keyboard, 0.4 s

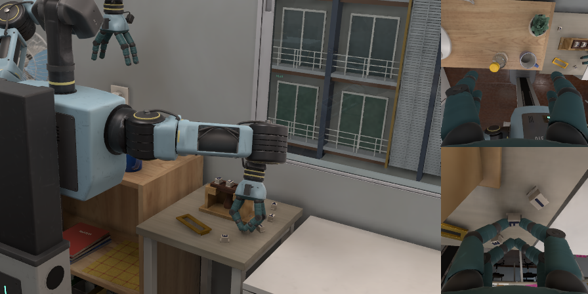R 99 723 1389, -13 93 -34, 93 0 -36, 13, tips 18 -15 130, 19 14 130, -19 6 128, -19 -6 128. L -313 308 1674, 0 100 0, 88 0 -48, 112, tips 19 66 131, 19 -66 131, -19 -66 131, -19 66 131. Base. Camera 753, 1 33 94, 100 -4 0

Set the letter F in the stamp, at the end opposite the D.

R> a8 r51 w17 e26 x13
